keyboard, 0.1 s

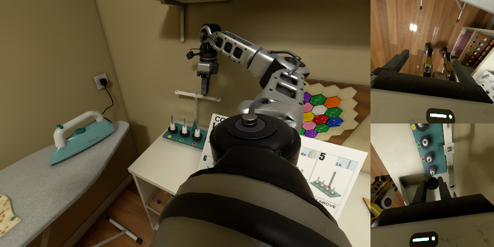R 88 236 585, 0 100 0, 40 0 92, 28. L -334 225 -98, 0 100 0, 41 0 91, 110. Base. Head -66 35. Camera 536, 0 58 81, 100 0 0

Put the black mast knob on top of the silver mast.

R> a3 f1 w6 x28
